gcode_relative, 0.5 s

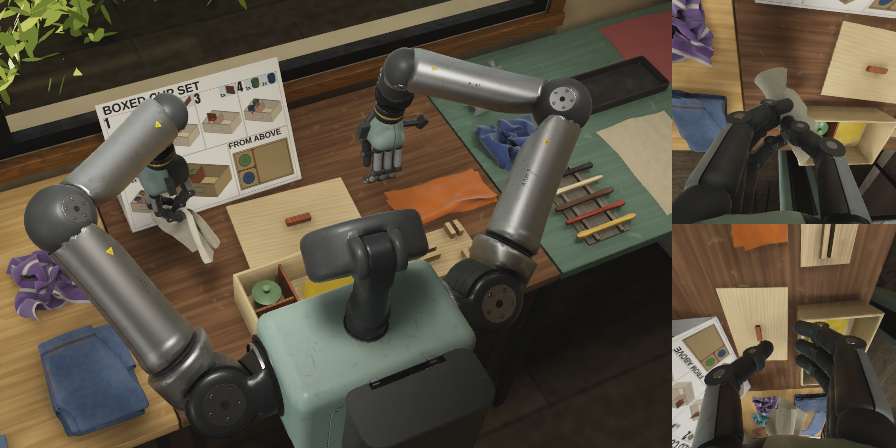R 501 -251 245, 0 14 -99, -100 -1 0, 24, tips 0 -22 145, 23 20 146, 0 20 146, -23 20 147. L 542 164 256, 1 -7 -100, 1 -100 7, 0, tips 0 5 145, 23 1 145, 0 -12 149, -23 4 145. Base. Camera -525 382 1554, 55 -30 -78, -42 -91 5

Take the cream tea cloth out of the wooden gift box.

T1 G91 G1 X0.0 Y-0.3 Z-0.1 A0.0 B0.0 C0.0 S24.5
T2 G91 G1 X2.2 Y-46.6 Z-24.2 A-1.5 B-0.2 C0.0 S0.0
